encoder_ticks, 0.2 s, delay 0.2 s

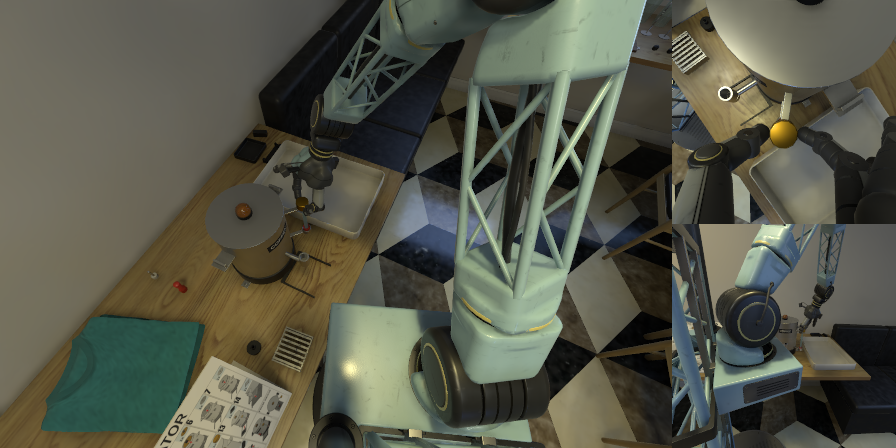R joints -11 28 22 122 19 33 -20, 482 343 230, -17 30 -94, 83 56 3, 37, tips 0 -31 176, 30 124 157, 0 29 178, -30 122 159. Torso joints 571. Base. Camera 7 209 926, 50 4 -86, 8 -100 0
1926,2363,2295,3441,2265,2421,1819,37,0,-31,176,30,124,157,0,29,178,-30,122,159,571,0,0,2048

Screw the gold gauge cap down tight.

1926,2363,2295,3441,2265,2420,1819,17,0,-15,171,30,118,162,0,4,170,-30,121,160,571,0,0,2048
